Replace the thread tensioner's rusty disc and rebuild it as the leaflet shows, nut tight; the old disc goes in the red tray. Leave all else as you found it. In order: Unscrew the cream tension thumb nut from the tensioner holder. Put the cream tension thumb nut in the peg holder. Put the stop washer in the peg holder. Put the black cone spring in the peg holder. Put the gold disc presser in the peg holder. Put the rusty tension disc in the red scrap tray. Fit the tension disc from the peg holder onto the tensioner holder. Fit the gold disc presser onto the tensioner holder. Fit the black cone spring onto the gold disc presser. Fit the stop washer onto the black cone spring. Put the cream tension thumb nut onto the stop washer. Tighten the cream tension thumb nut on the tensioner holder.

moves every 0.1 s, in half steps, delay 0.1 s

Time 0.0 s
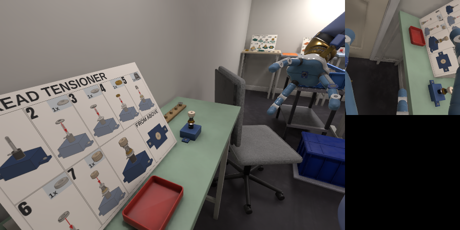C526 R576537349433542439433500574142t500418647i571541647m429541647e629458326

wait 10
B502496500
B508487500
B516475500
B522465500
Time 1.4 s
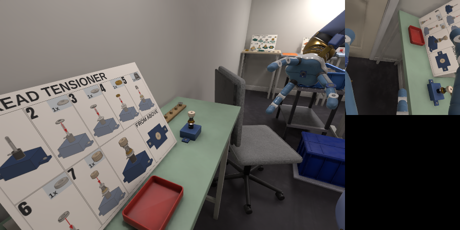C526 R575536351433542439433500574142t500418647i571541647m429541647e627458329

B526458499
B529453499
B530452500
B528455500
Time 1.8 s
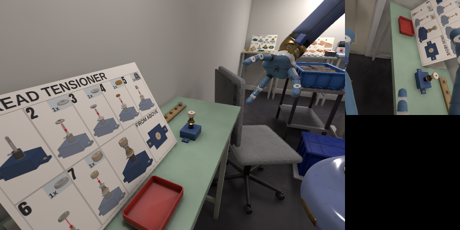C526 R566537371433542439433500574142t500418647i571541647m429541647e619458349

B524460500
B518470500
B512481499
hold
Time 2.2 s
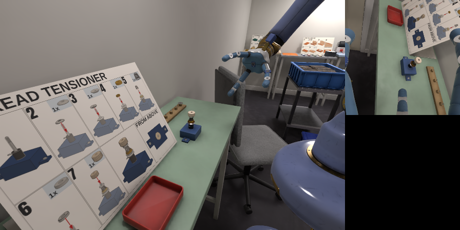C526 R558537391433542439433500574142t500418647i571541647m429541647e611458367

hold
hold
hold
hold
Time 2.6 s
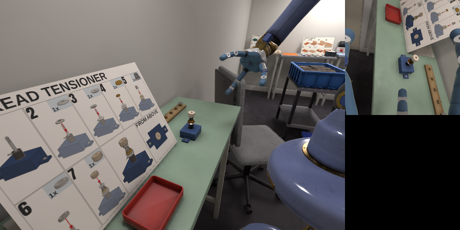C526 R558537392433542439433500574142t500418647i571541647m429541647e610458369

hold
R497500499501502494500t500504500i497498500m503498500
R492498498501506487500t500509500i492495500m508495500
R485498495500512481500t500512500i490494500m510494500
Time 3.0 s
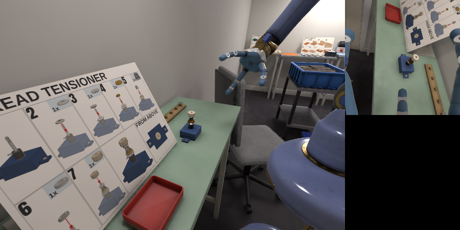C526 R557537392433543440433501575142t500419647i570540647m430540647e610457369

R481498496501516476500t500510500i491495500m509495500
R478500495502518475500t500507500i491495500m509495500
R478500493501520476500t500506500i491495500m509495500
R478500493502520477500t500505500i491495500m509495500
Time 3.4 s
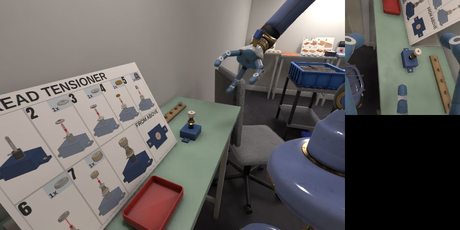C526 R553537392435555447443511582119t500432647i558534647m442534647e610455360

R477500494503520479500t500506500i491495500m509495500
R476502492503522479500t500507500i491495500m509495500
R476504492504524481500t500508500i491495500m510495500
R476504492505526482500t500508500i490494499m510494499
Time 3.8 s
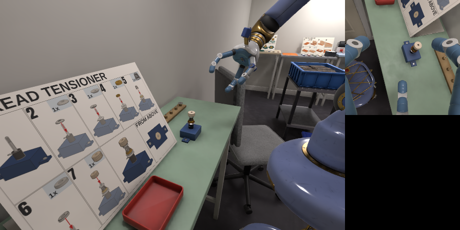C526 R548538390438567458460519590097t500440647i547527647m453527647e611453351

R476504492505526482500t500508499i490494495m510494495
R476504492505524482500t500508500i490494491m510494491
R474506493505526482500t500508500i490494487m511494487
R474506493505526485500t500511495i490494490m510494490
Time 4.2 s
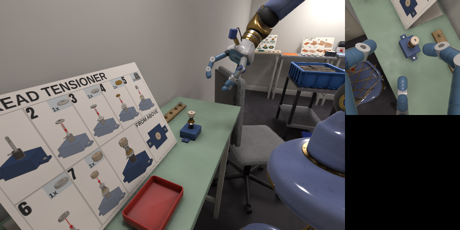C526 R543539389442576472481520596071t500450647i535520642m466520642e612453343

R476506492505526485500t500512490i496498494m503498494
R478510493504526483500t500512488i496498498m503498498
R476510492504526483500t500511491
R475510495506528484500t500511497i492495496m509495496
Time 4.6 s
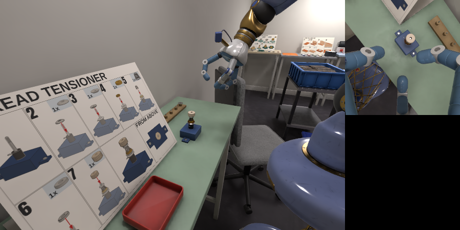C526 R537542388449585487506518598047t500466636i526515633m474515633e613453337

R477512494506528484500t500496503i499499500m501499500
R478512493504526483500t500497500
R478512495504524483500t500499497
R479512497505526482500t500504496
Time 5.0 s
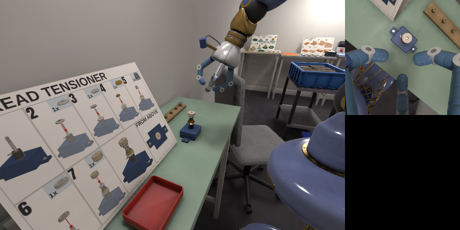C526 R532544387458591498525514596041t500467636i523513632m477513632e612453337

R481514496505526482500t500501499i498499499m502499499
R479514497505524482500t500508496i486493492m514492492
R480514499504526483500t500502500i500501500m500501500
R481516500499526484500
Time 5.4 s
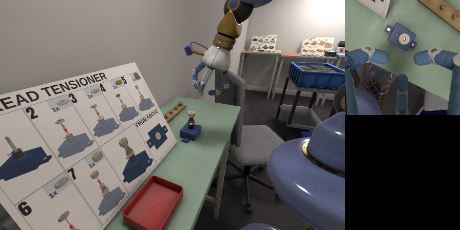C526 R528548386471595508544505590035t500471632i521512631m479512631e608453342

R481518500493524486500i508504504
R482518502488524486500m496502502
R485520503487524484500t500499500
R485520503489524483500
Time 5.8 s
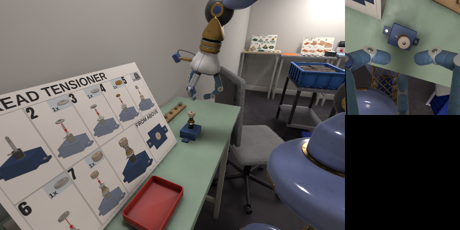C526 R524551387485598508561503579039t500473633i524514632m477514632e601454353

R486520504491524482500e462522556
R489516502493518486500
R493512504493512490500
R496506501497506495500
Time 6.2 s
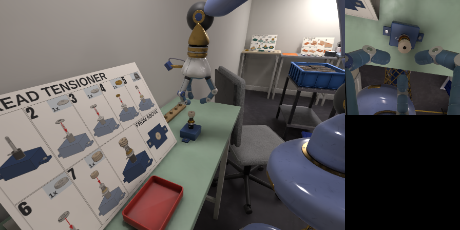C526 R522556387498600502574500568040t500472633i524514632m476514633e593459365

R500502500
hold
hold
hold
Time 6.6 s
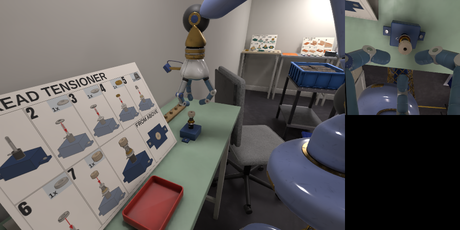C526 R521557387500600500575500566040t500472632i524514632m476514633e592460366

hold
R498498501
hold
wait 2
R499508503t500502499i498499499m502499499
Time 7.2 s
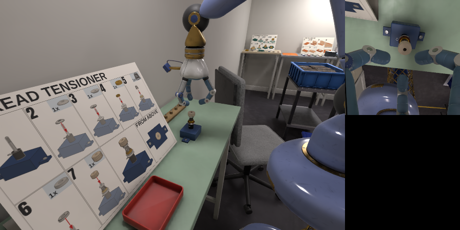C526 R521556387500600500575500566040t500472632i524514632m476514633e592460366

R497516507498500501500t500507497i492496496m508495496
R497526507t500502499i498499499m502499499
R497534507t500506498i493496497m508496496
R499538503t500498502i502501502m497501502
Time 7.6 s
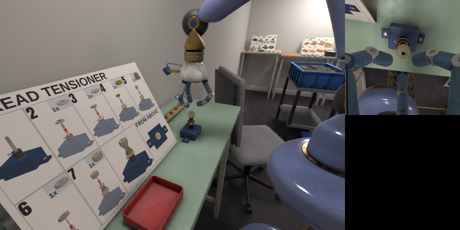C526 R521560389500600499575500566030t500476631i520512630m480511630e590461368

R500538500
R500528500i504502503m496502503
R500516500
R500506500
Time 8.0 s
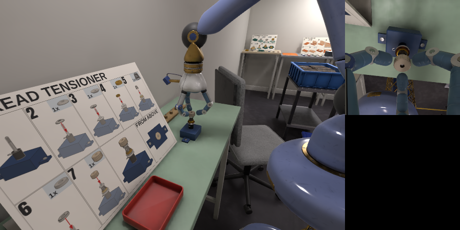C526 R521568389500600499575500566033t500475632i521512632m479512632e588463371

hold
hold
R500500500t500504500i497499500m502499500
Rt500506500i493496500m507496500
R500500500502498499500i491495500m509495500
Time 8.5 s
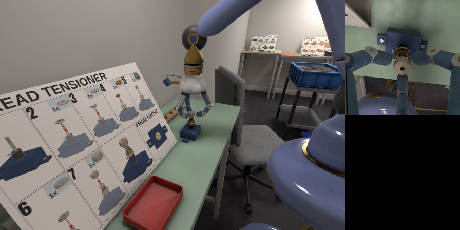C526 R520569389500600500575501566034t500475633i522512633m478512633e587463371

Rt500504500i496497500m504498500
R500500500500496500500t500503500i500499500m500500499
R500500500500494500500t500501498i495497496m506497496
R500500500500488500500t500507494i486492490m515492490
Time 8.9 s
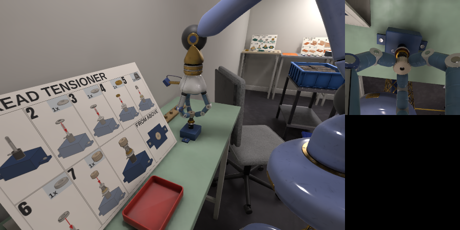C526 R520569389500600500574500568023t500481633i517509633m483510633e587463371

R500500500500480500500t500513490i479488483m521488483
R499498498500470500500t500514490i479488482m522488482
R499498498500462500500e504504514
R500498500500448500500i480488483
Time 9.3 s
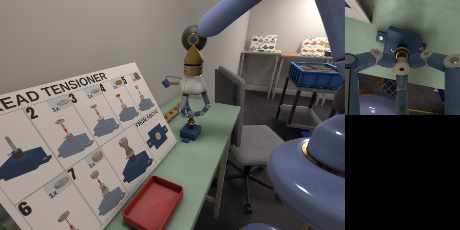C526 R520569389500600500560500580019t500481631i514509632m484508632e588464373

R500498500500432500500
R500498500500414500500
R502498499500400500500e510510527
R502498499500394500500
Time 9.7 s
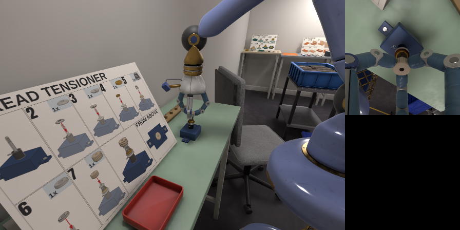C526 R520569389500600500516500599019t500481631i514509632m484508632e589465376

R502498499499394498500
R502498499499394498500e511516536
R502498499500392500500
R502498499500392500500
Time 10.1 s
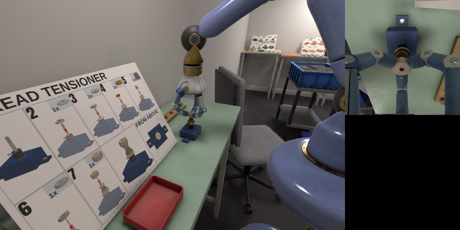C526 R520569389500600500439500579019t500482631i514509632m485508632e591468383

R502498499500392500500e513522539
R503498501500392500500
R501498502500394500500
R501498502500394500500e511532543
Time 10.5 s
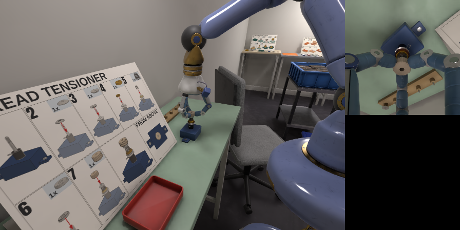C526 R520569389500600500400500496019t500482631i514509632m485508632e594474393

R501498502498394501500
R501498502497392499500
R500498500500392500500e505536537
R500498500500392500500
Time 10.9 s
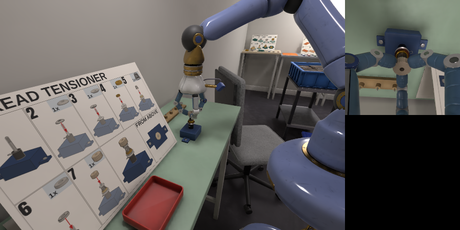C526 R520569389500600500428500431019t500482631i514509632m485508632e596479400

R501498502500394500500
R500498500500392500500e505542533
R498498501500392500500
R498498501497392499500
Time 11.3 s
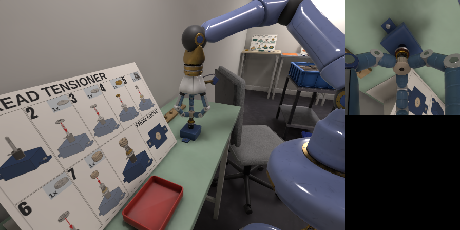C526 R521569389500600500513500401019t500482631i514509632m485508632e597490409

R498498501499392498500e498540525
R498498501500394500500
R500498500498392501500
R499498498500392500500e496540519
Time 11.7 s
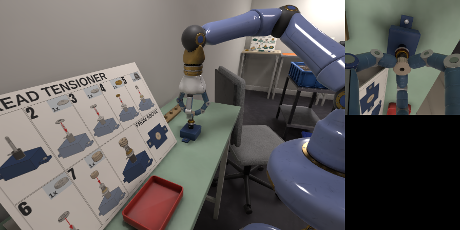C526 R521569389500600500576500435019t500482631i514509632m485508632e597497413

R497498499500402500500
R499498498499438498500i481487483m522490483
hold
hold
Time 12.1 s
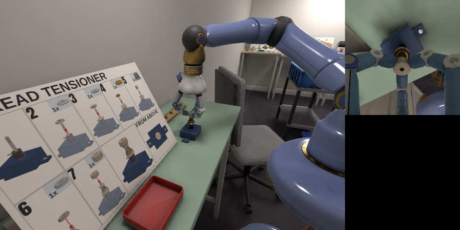C526 R521569389500600500600500496019t500482631i514509632m485508632e596503416

R499498498500500500500
hold
Rt500510494i484490488m517491488
R499498498500502500500t500504498i494496497m506497497
R499498498500504500500t500499500i500500501m500500501
R499500498499506498500t500499500i501500500m499501500
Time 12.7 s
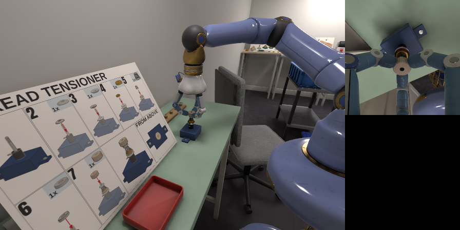C526 R521569389500600500600500498020t500481631i515509632m485508632e596503416

R499500498499516498500t500498499i501501499m499501499
R499500498500552500500t500498499i501501499m499501499
R500500500500586500500t500496499i502502499m497501499e502474489
R500500500500602500500t500498500m497501500
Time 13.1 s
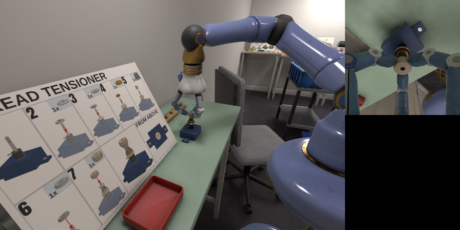C526 R520569389500600500598500478025t500479631i518510633m483510632e596501415

R500500500500604500500e502466482
R500500500500602500500t500500501i502501500
R500500500502604499500e502464477
R500498500502604499500t500499501
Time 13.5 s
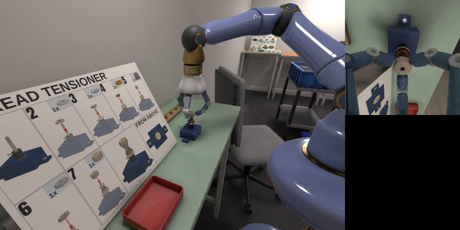C526 R520569389500600500553500415029t500477631i519511632m480511632e597494411

R500498500500604500500e501464476
R500498500500602500500
R500500500500604500500m499501501
R500500500500604500500e499466469
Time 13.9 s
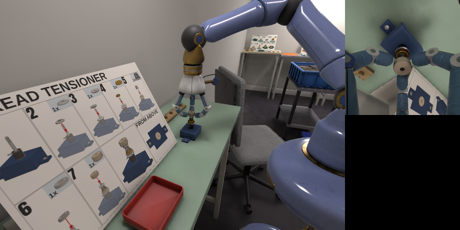C526 R520569389500600500475500403031t500476632i520512632m480511632e596485405

R500498500500604500500
R500498500500604500500e495468467
R500498500501604502500
R501498502500604500500
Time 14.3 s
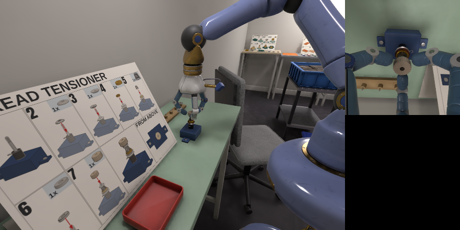C526 R520569389500600500413500451032t500476632i520512632m479512633e595477398

R500498500500604500500e491474465
R500500500500602500500
R500500500500602500500
R500498500500604500500e491478465
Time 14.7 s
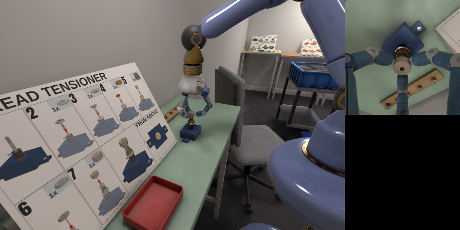C526 R521569389500600500404500529032t500476632i520512632m479512633e593471389

R500498500501604502500
R500500500500604500500
R500500500500602500500e491488472
R500498500500604500500
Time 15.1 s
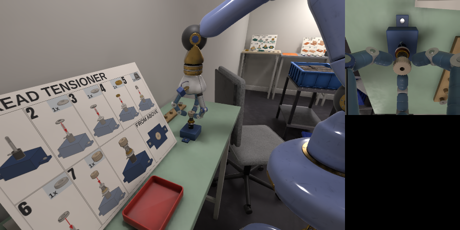C526 R520569389500600500455500589032t500476632i520512632m479512633e591467381

R500498500500604500500
R500500500502604499500e491490475
R500500500502604499500
R500498500500602500500
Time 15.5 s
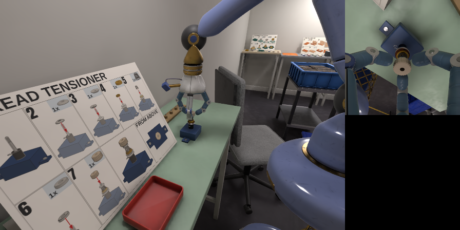C526 R520569389500600500534500594032t500476632i520512632m479512633e588464375

R500498500501602502500
R500500500501604502500e495494482
R502500499500596500500
R502500499500558500500
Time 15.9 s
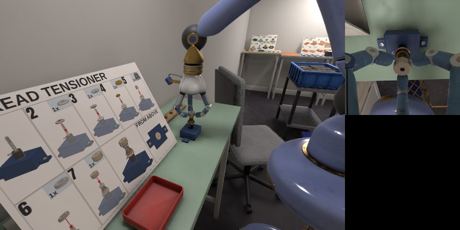C526 R520569389500600500595500533032t500476632i520512632m479512633e586462369

R500500500500520500500
hold
hold
R499498498502496499500t500503501i498499501m503498500
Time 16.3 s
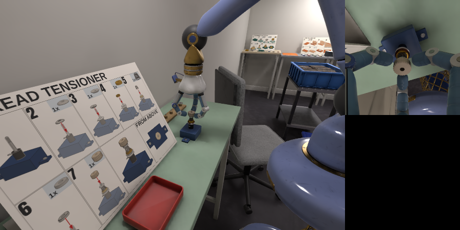C526 R520569389500600500599500515032t500476632i520512632m479512633e586462369

Rt500505501i496498501m505497500
R500500500500494500500
R500500500500486500500t500504500i495497500m505497500
R500500500500452500500t500504499m500500499
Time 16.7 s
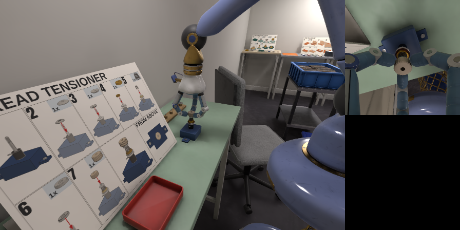C526 R520569389500600500598500519024t500480633i517511633m483510633e586462369

R500500500499414498500t500501498i497498497m504498497
R500500500499398498500t500502497i494496495m507497495e509508525
R500500500500396500500t500504496i492494493m510495494
R500500500498396501500i492495495
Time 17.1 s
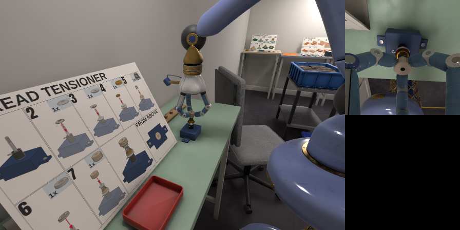C526 R520569389501600500573499568022t500481632i516510633m483509633e587463372

R500498500498394501500e511508528
R500498500500396500500t500504498
R500498500500398500500
R500498500499396498500e512514533
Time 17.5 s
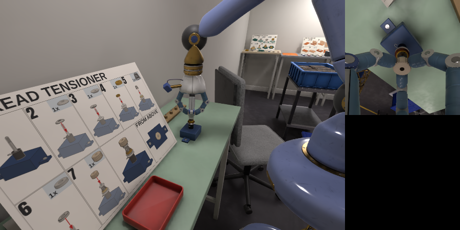C526 R520569389500600500492500600021t500481632i516509632m484508632e590465378

R500500500499396498500
R500498500500394500500
R500498500500394500500e512518537
R500500500499396498500
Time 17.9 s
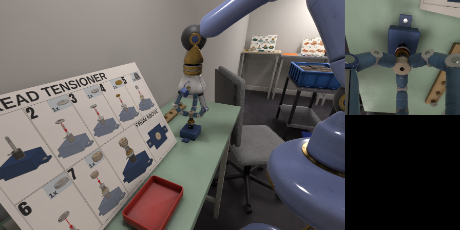C526 R520569389500600500428500570021t500481632i516509632m484508632e592468384

R500500500499396498500
R500498500500398500500e512526537
R500500500498396501500
R500500500499396498500
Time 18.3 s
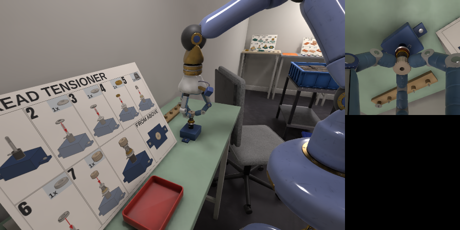C526 R520569389500600501400500497021t500481632i516509632m484508632e594473392

R502498499499398498500e505532537
R500500500500396500500
R500500500500394500500e507536536
R500500500500396500500
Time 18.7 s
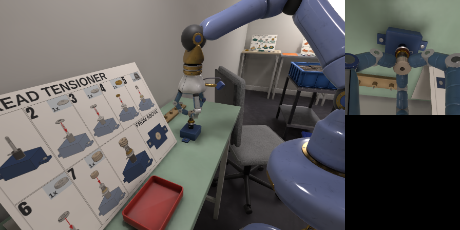C526 R520569389500600500441500419021t500481632i516509632m484509632e596482403

R500500500500398500500
R500500500500396500500e501540531
R500500500499396498500
R500500500499396498500
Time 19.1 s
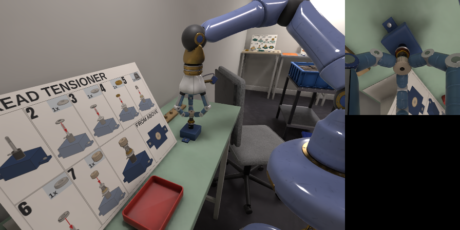C526 R520569389500600500507500400021t500481632i516509632m484509632e597489408

R500500500500394500500e499540524
R500498500500396500500
R500500500500396500500
R500500500500396500500e496538519
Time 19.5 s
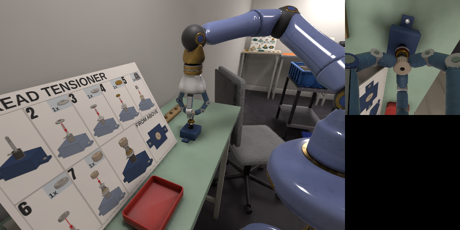C526 R521569389500600500577500436021t500481632i516509632m484509632e596497413

R500500500500404500500
R499500498500440500500
R499500498499480498500
Rt500503499i494496496m506497497
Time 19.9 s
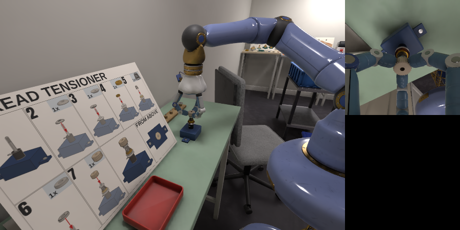C526 R521569389500600501600500497021t500481632i516509632m484509632e596503416

Rt500504498i493495495m507496496
Rt500503499i494496497m506497497
R500500500500502500500t500501499i498499499m502499499
R500500500500504500500t500499500i500501500m499500500
